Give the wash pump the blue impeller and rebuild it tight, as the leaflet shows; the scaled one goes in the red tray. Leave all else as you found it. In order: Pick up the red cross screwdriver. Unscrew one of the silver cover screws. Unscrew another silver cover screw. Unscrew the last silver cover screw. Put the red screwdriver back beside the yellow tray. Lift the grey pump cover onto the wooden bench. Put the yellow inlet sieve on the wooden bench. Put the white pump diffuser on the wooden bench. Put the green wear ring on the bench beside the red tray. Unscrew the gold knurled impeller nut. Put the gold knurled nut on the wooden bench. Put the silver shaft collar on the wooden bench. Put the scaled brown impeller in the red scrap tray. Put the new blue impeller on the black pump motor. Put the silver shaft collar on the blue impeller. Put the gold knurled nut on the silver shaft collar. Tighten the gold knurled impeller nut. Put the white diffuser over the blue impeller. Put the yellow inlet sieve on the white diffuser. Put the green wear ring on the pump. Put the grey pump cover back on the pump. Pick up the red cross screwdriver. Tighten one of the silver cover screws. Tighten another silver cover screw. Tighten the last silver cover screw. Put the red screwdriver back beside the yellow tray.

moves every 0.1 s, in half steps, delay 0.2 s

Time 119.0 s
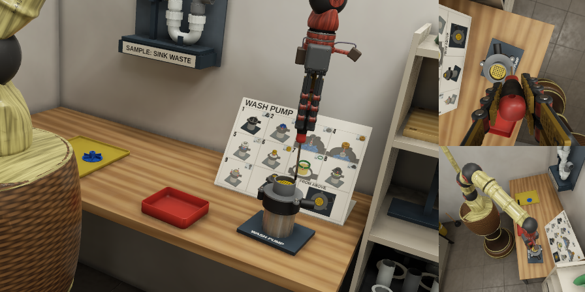C521 R556578525500600500483500401030e462471498

R382516547499532502500
R381520549501532503500
R384520549501532503500
R382520547502534501500
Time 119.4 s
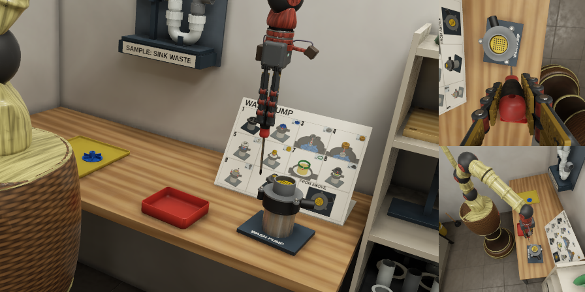C521 R533581535501600499462500407030e449463500

R381518549500534500500
R378518550500534500500
R380518551501532503500
R381518549501532503500
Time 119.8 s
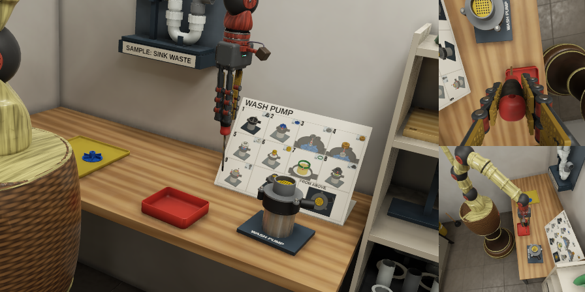C521 R509586546501600499441500419030e435458502

R382520547501534503500
R381520549502534501500
R381520549502532501500
R381518549502532501500
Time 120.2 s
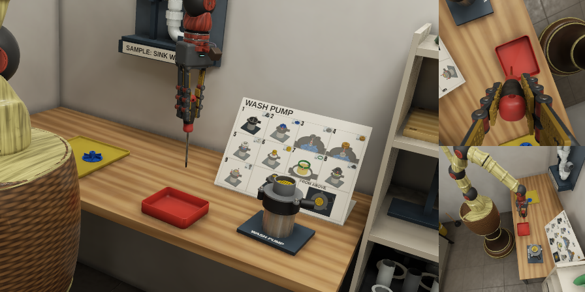C521 R485591556501600499423500436030e424455505

R381518549501532503500
R381518549501534503500
R383518553502534501500
R383520550502532501500
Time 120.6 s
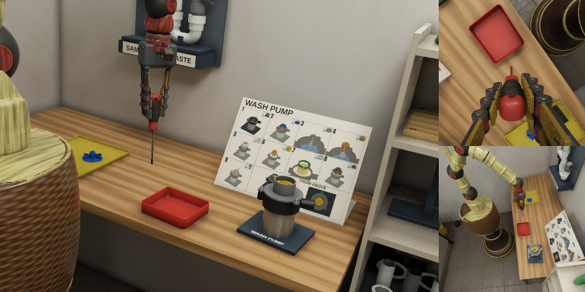C521 R460596567501600499410500456030e415454508

R383520550501532503500
R383520550502534504500
R383520550502534504500
R383520550502532501500
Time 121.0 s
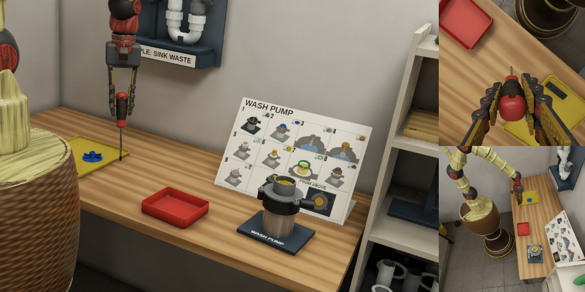C521 R436601578501600499402501478030e407455513

R384520551502532501500
R384520551502534501500
R384520549502534504500
R383520550502532504500
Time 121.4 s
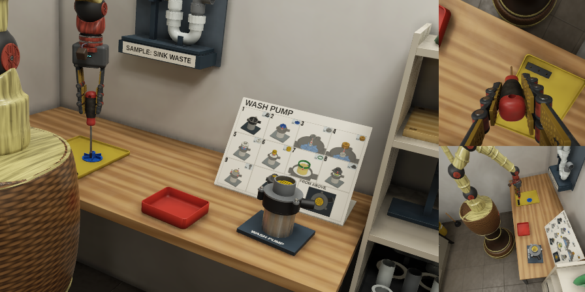C521 R411606589501600499400501502030e400457520

R384520551502532504500
R385518550502532501500
R389518548502532501500
R406516542501528503500
